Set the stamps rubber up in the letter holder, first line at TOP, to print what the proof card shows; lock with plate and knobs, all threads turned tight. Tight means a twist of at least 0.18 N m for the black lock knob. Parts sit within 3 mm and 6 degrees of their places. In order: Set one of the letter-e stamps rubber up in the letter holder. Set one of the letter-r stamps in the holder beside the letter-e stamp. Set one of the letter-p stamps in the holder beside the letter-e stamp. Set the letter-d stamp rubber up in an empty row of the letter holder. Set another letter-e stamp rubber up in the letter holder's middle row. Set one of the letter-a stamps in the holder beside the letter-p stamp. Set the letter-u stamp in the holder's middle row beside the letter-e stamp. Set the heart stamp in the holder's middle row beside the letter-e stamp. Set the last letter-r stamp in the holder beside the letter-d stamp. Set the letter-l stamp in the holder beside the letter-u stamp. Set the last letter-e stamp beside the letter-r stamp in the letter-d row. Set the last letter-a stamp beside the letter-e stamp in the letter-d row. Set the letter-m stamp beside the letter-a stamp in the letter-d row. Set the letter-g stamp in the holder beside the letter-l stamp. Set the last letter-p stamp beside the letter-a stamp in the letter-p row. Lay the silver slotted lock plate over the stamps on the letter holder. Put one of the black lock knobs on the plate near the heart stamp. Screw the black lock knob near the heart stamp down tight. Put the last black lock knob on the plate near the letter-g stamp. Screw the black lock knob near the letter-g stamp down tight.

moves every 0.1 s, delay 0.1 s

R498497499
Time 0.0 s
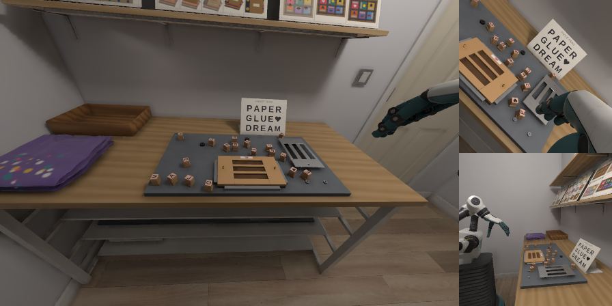C535 R581533307500600500474500596096t515488623i521606624m504606625r487607622l472604602e625531230

Rm500498500
Ri498500500m500481499r500489501l500498501
Ri496500500m500456485r500458494l502476507
Ri495500500m502445462r502437467l506446496
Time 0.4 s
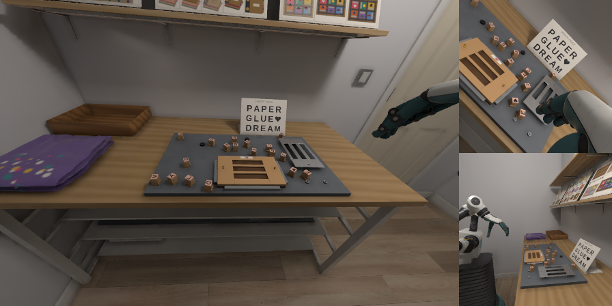C535 R581533307500600500473500596092t515488623i519606624m504584623r487591622l472598605e625531230

Rm502458456r503449447l507439468
Ri498500500m502482468r502476456l505461455
Rr501496479l501489465
Rm500499494l500501483
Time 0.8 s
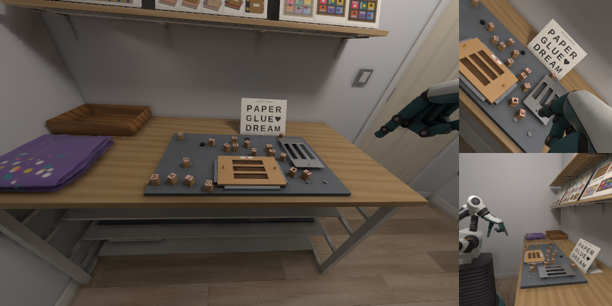C535 R581533307500600500474500596072t515488623i516605624m506544578r490540571l478538566e625531230

Rm500500496r500500498
R499496499r500501496l501500497e502504505
R499492498e502500504
R499488498r500500498e502494502
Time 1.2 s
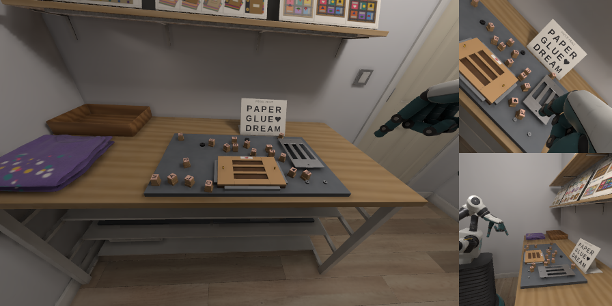C535 R581533308500600500473500596072t515488623i516605624m506544575r490540567l479539560e625531230

R498484498501500500500r500500499e503489501
R498480498e503484500
R499476498e501476496
R499473499e498466490
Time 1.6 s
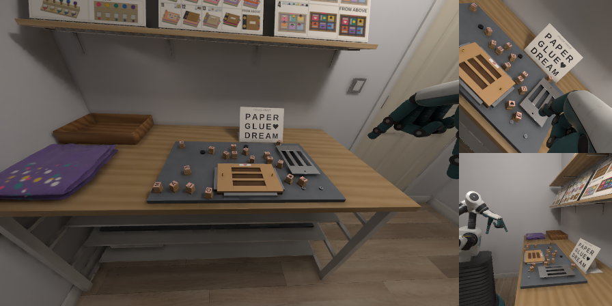C533 R579534312500600501473499596072t515488623i516605624m506544575r490540566l479539560e623530232

R498472499e495462487
R498475500e499471494
R498477500e501476498
R498477501e502477498
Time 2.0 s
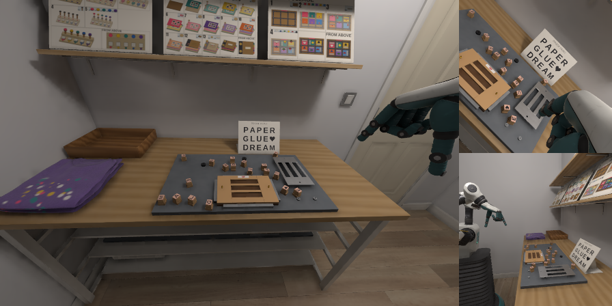C530 R578535318500600501473499596072t515488623i516605624m506544575r490540566l479539560e620525233

R498477500e502477499
R498477500e503478499
R498477500e501477498
R498478500e502478499
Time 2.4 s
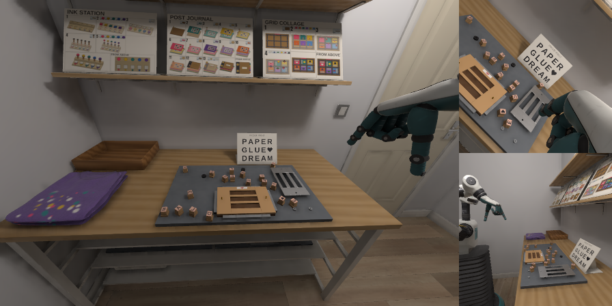C528 R576536323500600501473499596072t515488623i516605624m506544575r490540566l479539560e618523236

R498477500e501477498
R498477501e501478499
R498477501e501477499
R498478501e501478500
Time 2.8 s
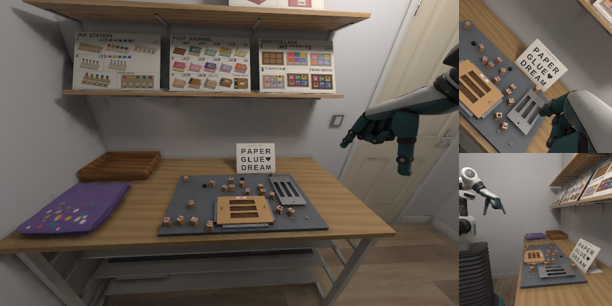C526 R575537328500600501473499596072t515488623i516605624m506544575r490540566l479539560e616521239

R498479500e502480501
R498479500e503481501
R498478501e501478500
R498478501e501479501
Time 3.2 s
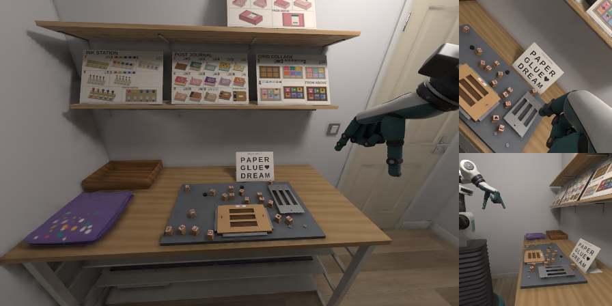C524 R573538331500600501473499596072t515488623i516605624m506544575r490540566l479539560e614520241

R497480501e503482502
R498479501e502481501
R498479501e502481501
R498479501e502481502
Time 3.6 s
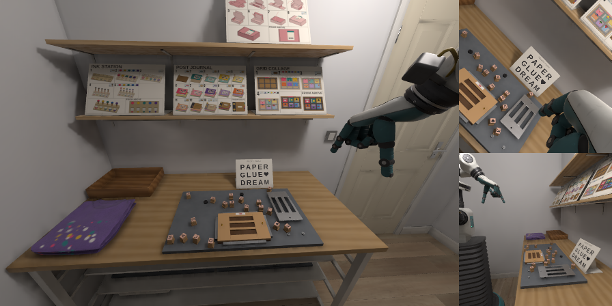C523 R573539334500600501473499596072t515488623i516605624m506544575r490540566l479539560e612518243

R498480501e504484503
R498481501e504484503
R497482501e503484503
R498481502e503484503
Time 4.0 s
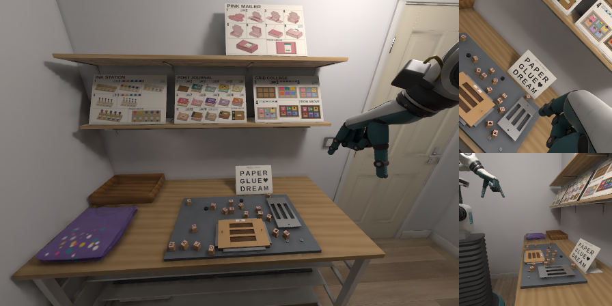C522 R572540336500600501473499596072t515488623i516605624m506544575r490540566l479539560e612518244

R498479501e502482502
R498480501e503483503
R497481501499500500500e503484503
R497482501e505486505
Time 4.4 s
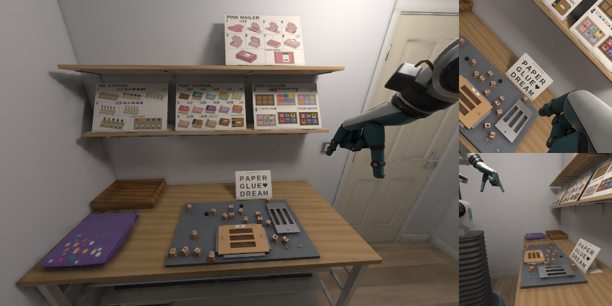C522 R571540338500600500472500596072t515488623i516605624m506544575r490540566l479539560e611517245

R498483502e509492507
R498487502e510498508
R498490501e507499505
hold
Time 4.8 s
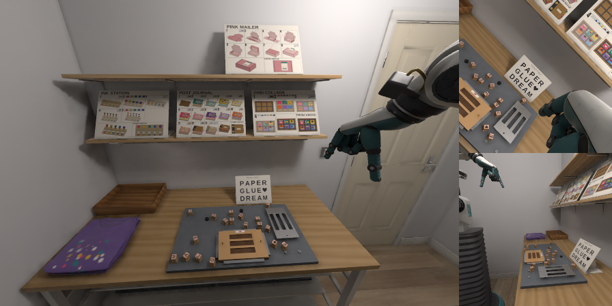C522 R571543338499600500473500596072t515488623i516605624m506544575r490540566l479539560e613521247

hold
R498498501
hold
hold
